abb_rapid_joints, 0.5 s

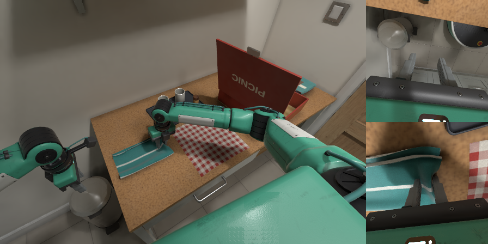R joints 53 31 -71 91 63 -83 47, 584 -126 15, -1 12 -99, 13 -98 -12, 23. L joints 60 46 -73 120 70 -96 -13, 469 182 133, -1 0 -100, -99 -11 1, 43. Torso joints 693. Base. Head -24 48. Camera 126 -33 682, 61 -27 -75, -41 -91 0
T_ROB_R: MoveAbsJ [52.7,31.3,-70.9,90.6,63.3,-82.6,46.8], vmax, fine, tool0;
T_ROB_R: g_MoveTo 23.4;
T_ROB_L: MoveAbsJ [60.2,45.8,-73.0,120.4,70.0,-96.0,-12.9], vmax, fine, tool0;
T_ROB_L: g_MoveTo 43.4;
Set_torso [692.6];
Set_base [0.0,0.0,0.0];
Set_head [-23.9,48.1];

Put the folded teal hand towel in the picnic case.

T_ROB_R: MoveAbsJ [51.6,31.3,-70.1,90.3,64.3,-80.3,45.8], vmax, fine, tool0;
T_ROB_R: g_MoveTo 5.4;
T_ROB_L: MoveAbsJ [60.2,45.8,-73.0,120.3,70.1,-96.0,-13.0], vmax, fine, tool0;
Set_head [-23.9,48.2];
